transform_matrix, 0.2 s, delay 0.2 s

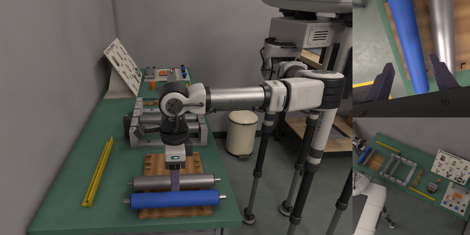R 730 300 112, 1 0 -100, -21 -98 -1, 57. Base. Camera 846 779 553, -22 -86 -47, -97 25 -1
matrix: 0.978 -0.208 0.006 0.730 -0.208 -0.978 0.004 0.300 0.005 -0.006 -1.000 0.112; gripper: 0.057
base: 0.000 0.000 0.000

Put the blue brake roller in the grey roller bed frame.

matrix: 0.978 -0.207 0.005 0.729 -0.207 -0.978 0.005 0.300 0.004 -0.006 -1.000 0.051
